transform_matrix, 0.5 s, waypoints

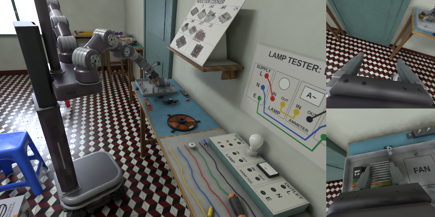R 665 10 39, 67 -21 -71, -30 -95 -1, 50. L 215 505 141, 74 -13 -66, -19 -98 -2, 94. Base. Camera -201 -1167 603, 53 69 -49, 81 -59 5
right matrix: 0.676 -0.305 0.671 0.665 -0.224 -0.952 -0.207 0.010 0.702 -0.011 -0.712 0.039; gripper: 0.050
left matrix: 0.644 -0.185 0.743 0.215 -0.133 -0.983 -0.130 0.505 0.754 -0.015 -0.657 0.141; gripper: 0.094
base: 0.000 0.000 0.000

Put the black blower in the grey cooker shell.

right matrix: 0.674 -0.305 0.673 0.662 -0.226 -0.952 -0.206 0.010 0.704 -0.014 -0.710 0.040; gripper: 0.063
left matrix: 0.643 -0.185 0.743 0.216 -0.134 -0.983 -0.129 0.505 0.754 -0.016 -0.657 0.141
